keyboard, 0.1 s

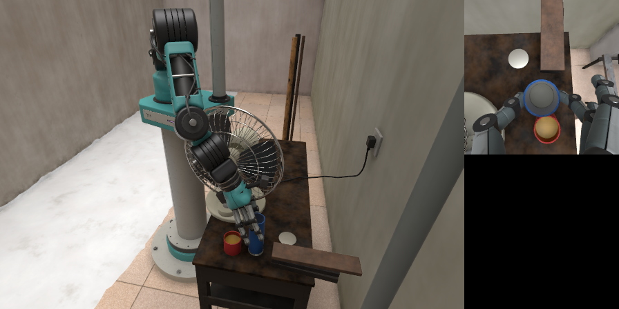R 60 500 509, 50 86 -11, -18 -2 -98, 34, tips 0 -25 121, 19 65 121, 0 24 123, -19 65 121. Camera 618, 0 51 86, 100 1 0

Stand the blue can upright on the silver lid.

> f1 x15
